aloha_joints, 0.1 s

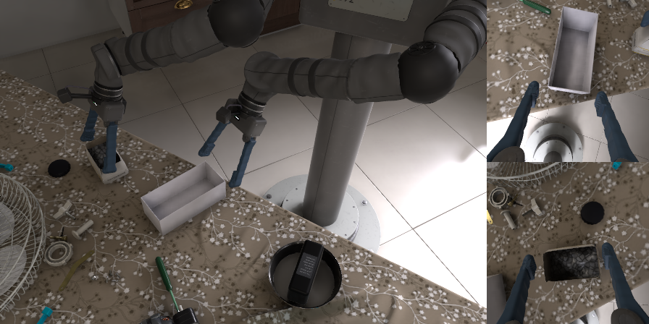R joints 92 -12 120 105 106 65 -94, 509 -528 64, 38 -17 -91, -53 -85 -6, 124. L joints 86 -12 -115 94 -152 75 -107, 441 -226 70, 46 -26 -85, -49 -87 1, 106. Camera 1029 70 871, -60 -24 -77, -37 93 0
[1.509, -0.210, -2.011, 1.639, -2.645, 1.304, -1.859, 0.86, 1.606, -0.206, 2.086, 1.831, 1.855, 1.143, -1.642, 1.00]

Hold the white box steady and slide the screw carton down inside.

[1.468, -0.228, -2.026, 1.552, -2.640, 1.254, -1.883, 0.86, 1.569, -0.200, 2.094, 1.808, 1.892, 1.138, -1.650, 1.00]
